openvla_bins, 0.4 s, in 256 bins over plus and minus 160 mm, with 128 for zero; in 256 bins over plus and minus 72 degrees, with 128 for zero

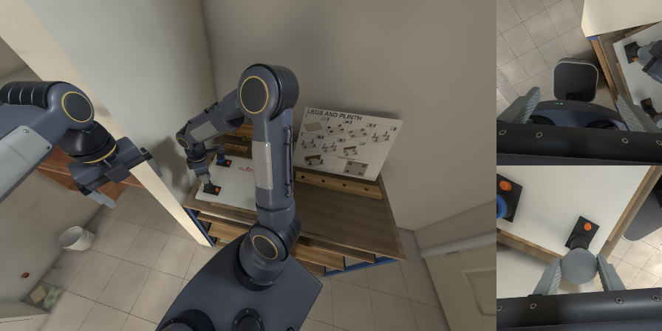R -184 43 704, 0 62 79, 30 75 -59, 49. L -285 53 416, 0 62 79, 69 -57 45, 110. Base. Head -46 52. Camera 727, 0 -61 -79

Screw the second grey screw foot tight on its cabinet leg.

128 128 128 127 183 200 99 128 128 128 128 128 128 255 128 128 128 128 128
